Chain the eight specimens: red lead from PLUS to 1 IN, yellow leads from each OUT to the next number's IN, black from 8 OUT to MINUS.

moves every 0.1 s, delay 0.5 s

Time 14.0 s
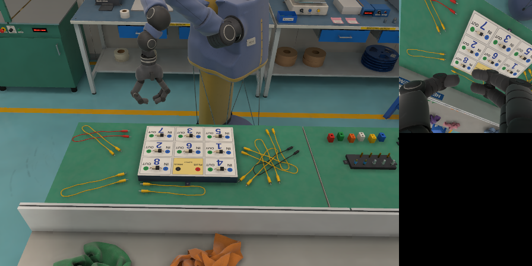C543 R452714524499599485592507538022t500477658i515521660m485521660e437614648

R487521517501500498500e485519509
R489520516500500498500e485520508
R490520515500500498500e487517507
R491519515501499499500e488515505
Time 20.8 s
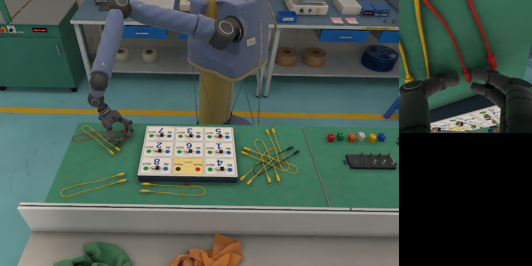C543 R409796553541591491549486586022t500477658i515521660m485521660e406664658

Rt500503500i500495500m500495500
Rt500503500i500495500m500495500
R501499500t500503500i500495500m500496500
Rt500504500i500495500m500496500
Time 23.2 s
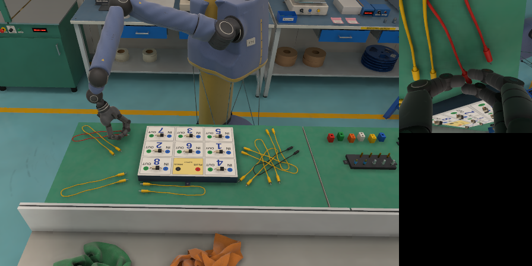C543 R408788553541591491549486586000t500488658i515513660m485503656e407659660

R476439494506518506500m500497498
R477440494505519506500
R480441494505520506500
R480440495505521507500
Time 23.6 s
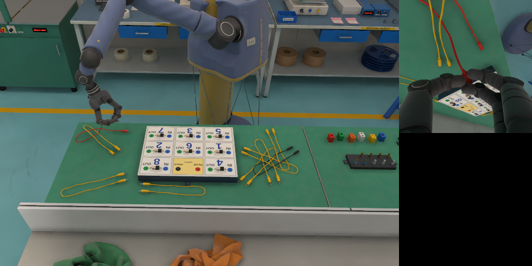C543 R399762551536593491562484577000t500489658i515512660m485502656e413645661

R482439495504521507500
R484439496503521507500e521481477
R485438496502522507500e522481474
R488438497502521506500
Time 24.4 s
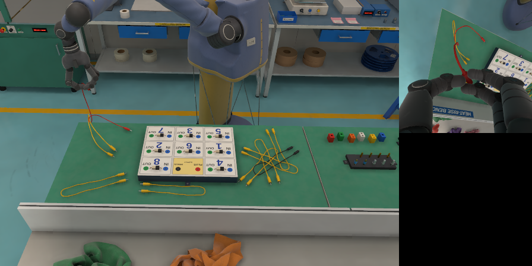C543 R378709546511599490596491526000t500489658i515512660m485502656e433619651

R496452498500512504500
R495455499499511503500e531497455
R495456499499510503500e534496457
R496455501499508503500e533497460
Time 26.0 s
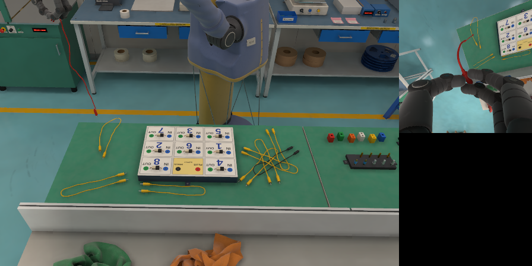C543 R367630541486598490592509463000t500489658i515512660m485502656e474604608

R503547480t500511493m500498499
R502548486t500512492i500484491m500497498
R501547490e483513501
R501540492e483509506
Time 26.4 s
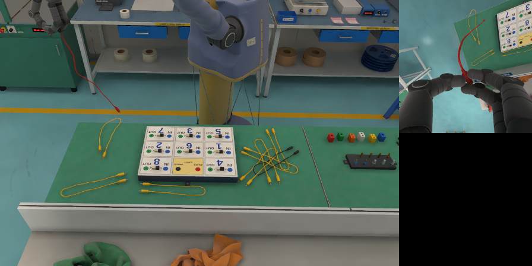C543 R368640522486599491592510463000t500489658i515512660m485502656e470616596

R501530495e485506507
R502518498e490505503
R502509499e494506499
R501503500
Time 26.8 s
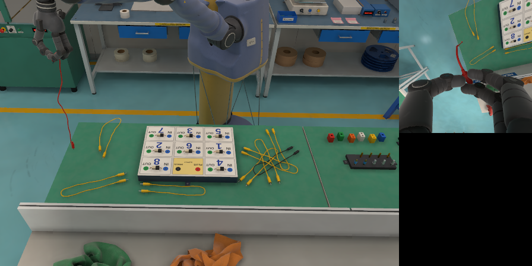C543 R369659514486598490592510463000t500489658i515512660m485502656e468619595

Rt500508495i500487493m500499500
Rt500506497i500488494m500501501
Rt500507495i500488493
Rt500508495m500500499
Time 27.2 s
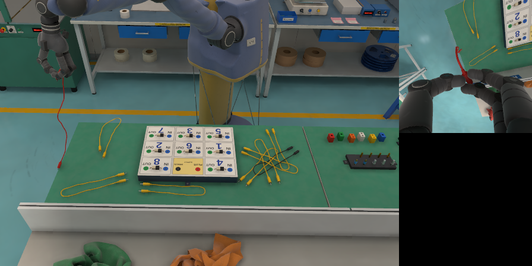C543 R369674510486599490592509463000t500489658i515512660m485502656e462618600

Ri500487492
R500499504m500499500
Rt500507496i500488493m500500501
Rt500505497i500490494m500502501
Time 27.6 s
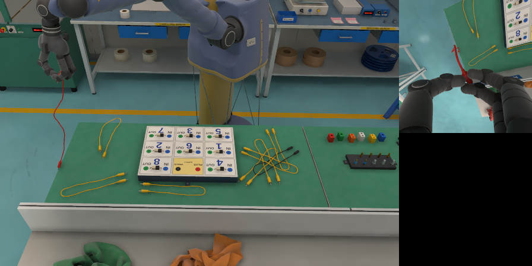C543 R369675509486598490592509463000t500489658i515512660m485502656e462618601

Rt500506496i500488493m500501500
Rt500508495i500487492m500499500
R501499503m500499500
hold
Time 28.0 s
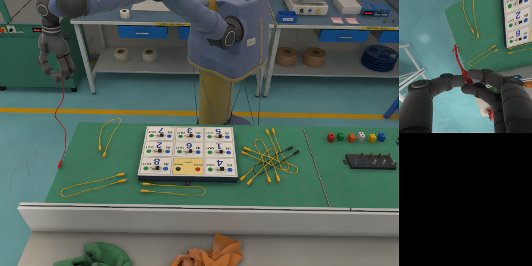C543 R369675510486598490592509463000t500489658i515512660m485502656e462618602

hold
hold
hold
hold
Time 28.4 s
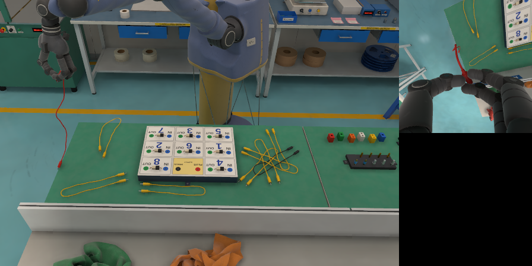C543 R369675510486598490592509463000t500489658i515512660m485502656e461618602

hold
hold
hold
hold
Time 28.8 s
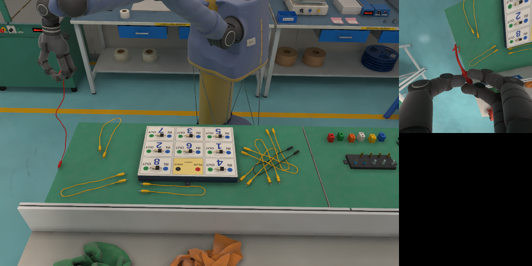C543 R369675510486598490592509463000t500489658i515512660m485502656e461617602

R503501498
R507503493500499501500
R512507486501498501500
R518511478501497501500
R524517469502496502500
R528521462503494503500
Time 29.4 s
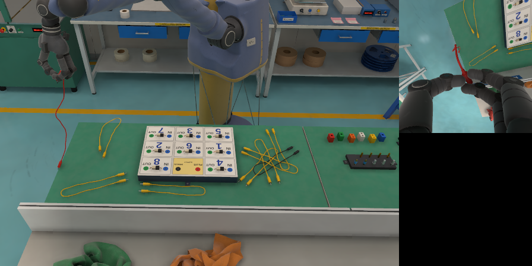C543 R369675510486598490592509463000t500489659i515512660m485502656e461617602

R532525456503493504500
R535526452503492504500t500509494i500486491m500498499
R534523455503491504500t500511493i500484490m500497498
R530521460503491504500t500512492i500483489m500496498
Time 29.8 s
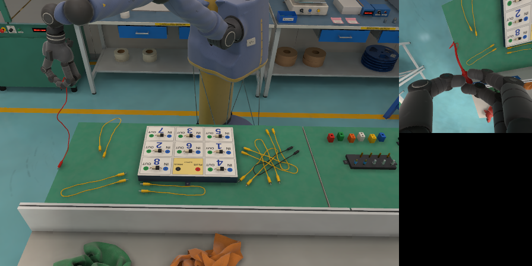C543 R375680502485598491593512466000t500489658i515512660m485502656e464619598

R528519463503491503500
R529518465503491503500
R529518466504492503500
R534517467504491504500
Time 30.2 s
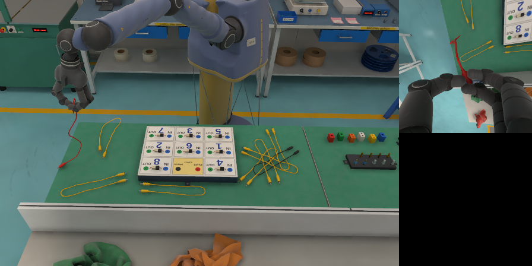C543 R389691481479598495596519478000t500489658i515512660m485502656e473626584

R546517466505489504500
R558512469506487505500
R566509477507487505500
R570505485508487504500
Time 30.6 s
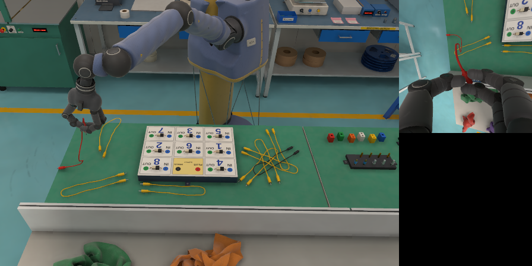C543 R401701464475597499596525492000t500489658i515512660m485501656e484635570

R569505492508487504500
R567509502508487504500
R562516518509488503500t500510494i500484490m500498499
R555522533509488503500t500512493i500483489m500497498
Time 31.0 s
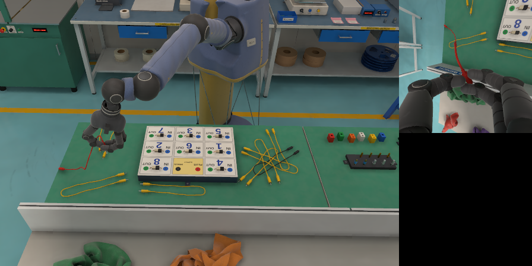C543 R422709449467594504594532511000t500489658i515512660m485501656e500643558

R547527545509488503500e518471517
R539529551510489502500e498480515
R534531553510490502500e477488511
R532533554510491502500e469495507
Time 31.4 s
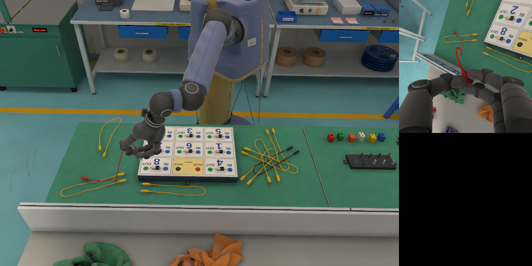C543 R452713447459591509587536534000t500489658i515512660m485501656e522637557

R531535554510492502500e482497505
R531539551510493502500e496500500
R529546547510493501500e497509492
R522553537509494501500e485524482
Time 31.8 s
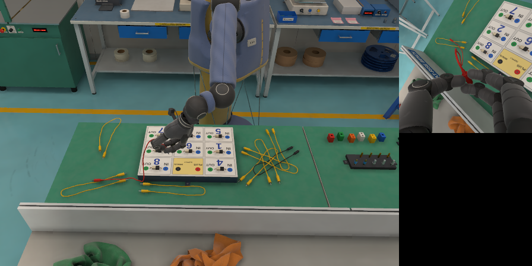C543 R473726467452587513577534554000t500489658i515512660m485501656e529621568

R512559523507495501500
R505559512505497500500
R502549506503499499500
R501535502
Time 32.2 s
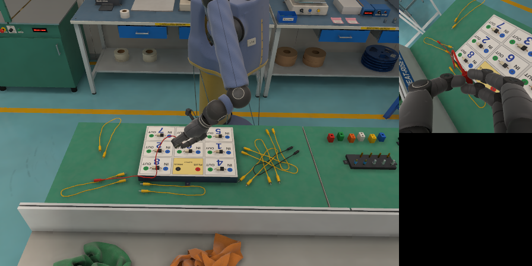C543 R487743490446582517566529569000t500489658i515512660m485501656e520615574

R500521502500500499500
R500510502t500511493
R500503502t500509494i500485490m500499499
R500500501t500507496i500486491m500501500
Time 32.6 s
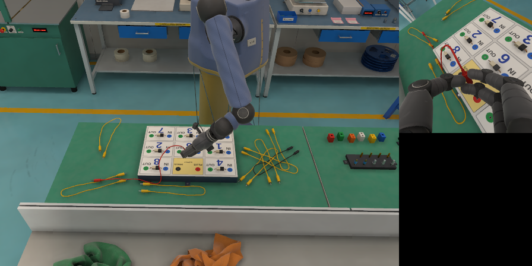C543 R492768499443579521561523576000t500489658i515512660m485501656e516626566

hold
hold
hold
hold
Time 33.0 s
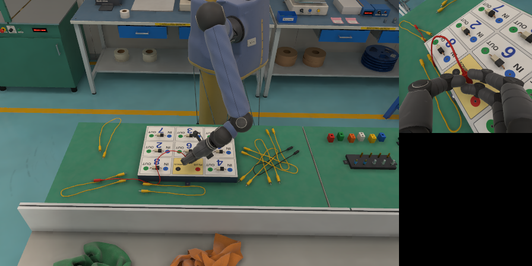C543 R492777499444580522561522576000t500489658i515512660m485501656e516633561

R499498501
R499498500
hold
hold
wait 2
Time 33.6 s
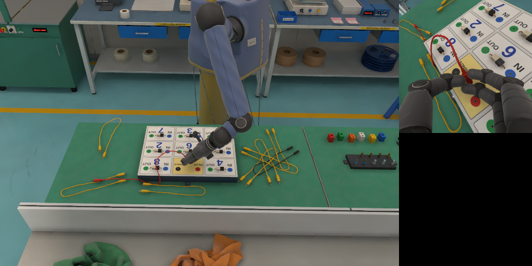C543 R492778499444580522561522576000t500489658i515512660m485502656e515633561

hold
R506499499500500502500t500506496i500487492
R512500497501500503500t500505498i500489493m500501501
R517501495502500504500t500504498m500502501
R517502494501500504500t500503499i500490494m500502502
R512505495501500503500
R507508498m500503502
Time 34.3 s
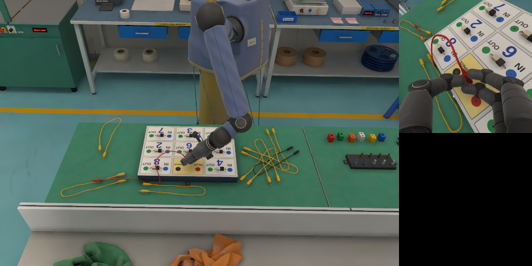C543 R492778498444580522561523576000t500489658i515512660m485502656e517634560

R503505499t500502499i500491494
hold
hold
hold
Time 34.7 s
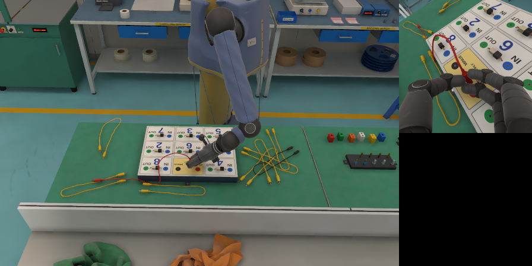C543 R498779496440576523560524576000t500489659i515512660m485502656e526637557

R500500501
R500503500
R501503501
R502502501
